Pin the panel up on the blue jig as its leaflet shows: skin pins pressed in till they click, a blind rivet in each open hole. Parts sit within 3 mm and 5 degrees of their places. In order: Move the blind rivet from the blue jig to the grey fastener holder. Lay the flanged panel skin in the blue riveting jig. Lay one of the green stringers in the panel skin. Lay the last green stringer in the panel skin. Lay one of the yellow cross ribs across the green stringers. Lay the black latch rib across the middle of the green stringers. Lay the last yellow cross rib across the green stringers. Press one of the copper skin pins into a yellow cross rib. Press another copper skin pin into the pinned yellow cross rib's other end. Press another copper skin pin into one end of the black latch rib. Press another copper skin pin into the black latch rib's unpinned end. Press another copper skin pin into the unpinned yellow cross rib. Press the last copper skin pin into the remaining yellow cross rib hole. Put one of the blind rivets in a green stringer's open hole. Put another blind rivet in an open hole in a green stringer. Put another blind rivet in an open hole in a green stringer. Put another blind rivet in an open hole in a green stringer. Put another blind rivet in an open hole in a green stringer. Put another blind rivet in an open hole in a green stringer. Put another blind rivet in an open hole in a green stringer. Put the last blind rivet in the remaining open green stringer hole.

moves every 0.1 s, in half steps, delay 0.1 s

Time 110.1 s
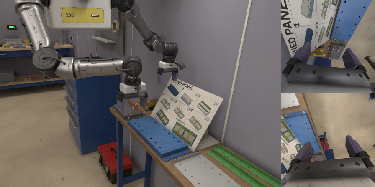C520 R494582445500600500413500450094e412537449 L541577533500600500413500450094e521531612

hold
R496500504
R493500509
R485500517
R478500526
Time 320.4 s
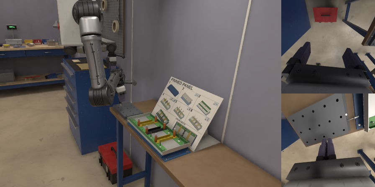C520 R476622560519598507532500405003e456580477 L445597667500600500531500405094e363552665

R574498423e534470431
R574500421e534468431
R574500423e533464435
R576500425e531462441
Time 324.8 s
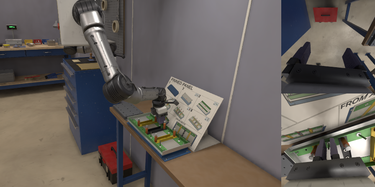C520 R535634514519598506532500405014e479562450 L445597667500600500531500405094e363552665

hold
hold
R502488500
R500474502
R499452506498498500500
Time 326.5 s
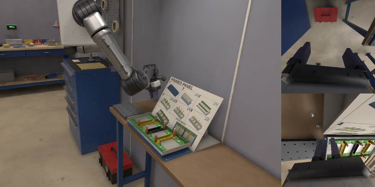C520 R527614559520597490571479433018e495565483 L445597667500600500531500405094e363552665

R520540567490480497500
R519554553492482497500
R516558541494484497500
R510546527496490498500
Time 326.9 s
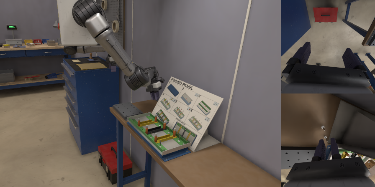C520 R530623573524596485579472446018e497564501 L445597667500600500531500405094e363552665

R505528516498494498500
R504512506
hold
R500500500500500500500
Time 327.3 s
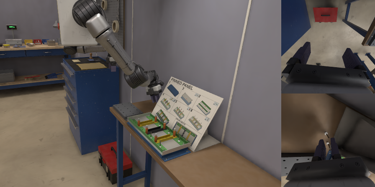C520 R532628576525595485581470450018e497564507 L445597667500600500531500405094e363552665

hold
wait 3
R504508504
R511518507
R515532507
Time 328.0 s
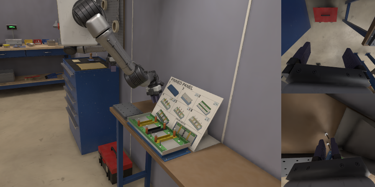C520 R532630576525595484581470450018e496564508 L445597667500600500531500405094e363552665

R516540503
R512536499
R508524497
R502512500
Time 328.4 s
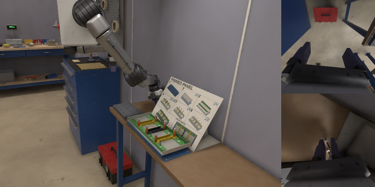C520 R535637577525595484581470450018e495564513 L445597667500600500531500405094e363552665

R500504500
hold
R500500500500500500482
hold
R500500500
hold
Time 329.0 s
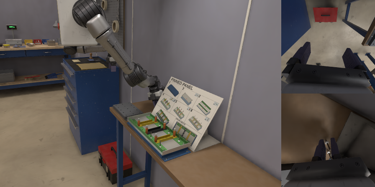C520 R535638577525595484581470450018e495564514 L445597667500600500531500405094e363552665

hold
hold
hold
hold
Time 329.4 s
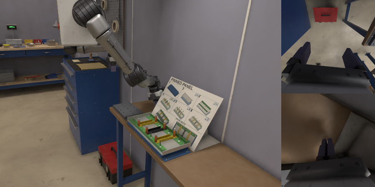C520 R535638577525595484581470450003e495564514 L445597667500600500531500405094e363552665

hold
hold
R500486500e511494491
R500468498
R495444492502502502500
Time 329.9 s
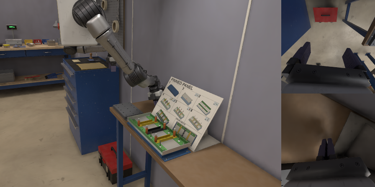C520 R535637577525595484581470450003e496564513 L445597667500600500531500405094e363552665

R485428483502504504500
R471430462503506506500
R457442445503508508500
R444466427505512508500
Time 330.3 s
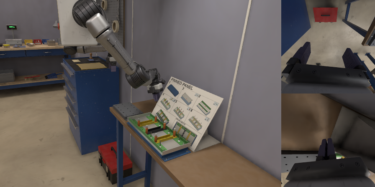C520 R532623573523596486581473447003e499563502 L445597667500600500531500405094e363552665

R436486415505514510500
R438498405505514510500
R447502402507514509500
R459504397507514511500e469490392
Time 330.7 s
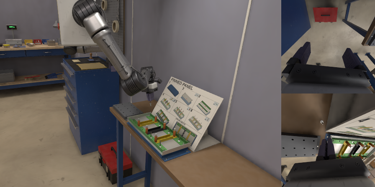C520 R519618555516598488577480439003e493566481 L445597667500600500531500405094e363552665

R469502394507514511500e471478392
R477502394509514509500e469470392
R483502391509514509500
R489506391507514507500
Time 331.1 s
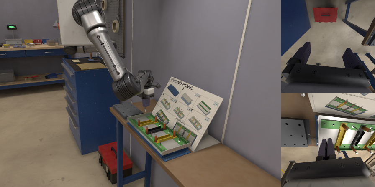C520 R512618532508599493571490430003e486562458 L445597667500600500531500405094e363551665

R491512394507512507500
R492522404507510507500
R495530418506508505500
R497532444504506502500
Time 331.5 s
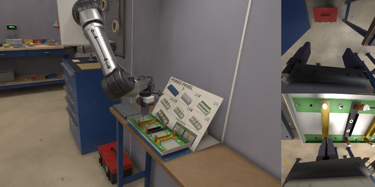C520 R510621509501600498564498424003e479552438 L445597667500600500531500405094e363552665

R497526470
R499514490
R500504498
hold
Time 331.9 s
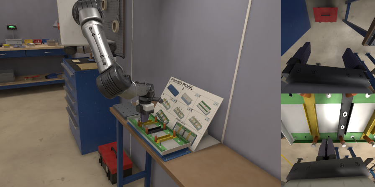C520 R509626501500600500562500422003e476549433 L445597667500600500531500405094e363552665

hold
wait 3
R498504500
R498510500
R498514500
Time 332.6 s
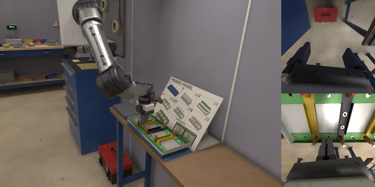C520 R509627501500600500562500422003e476549433 L445597667500600500531500405094e363552665

R498514500
R500514500
R500514500
R500512500
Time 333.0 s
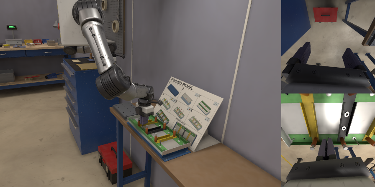C520 R509630501500600500562500422003e476551434 L445597667500600500531500405094e363552665

R500508500
hold
hold
hold
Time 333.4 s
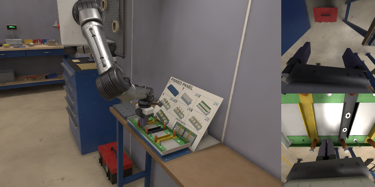C520 R509632501501600500563500422003e475551435 L445597667500600500531500405094e363552665

R500506500500500502500
R500512500
R500512500
R498510500
hold
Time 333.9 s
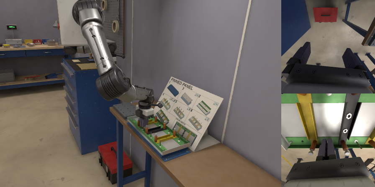C520 R509633501500600500562500422003e475552436 L445597667500600500531500405094e363552665

R498502500500500500511
hold
hold
hold
hold
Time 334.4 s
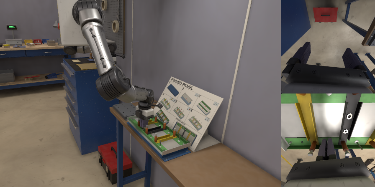C520 R509634501500600500563500422004e475553436 L445597667500600500531500405094e363552665

R502500500
hold
hold
hold
R500486500
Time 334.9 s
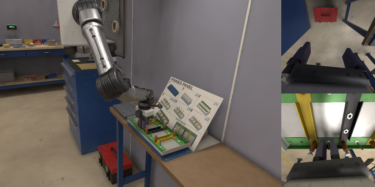C520 R509634501500600500562500422014e475553436 L445597667500600500531500405094e363552665

R500472502
R503454516498498498500
R507442534496492496504
R513450561491484493500
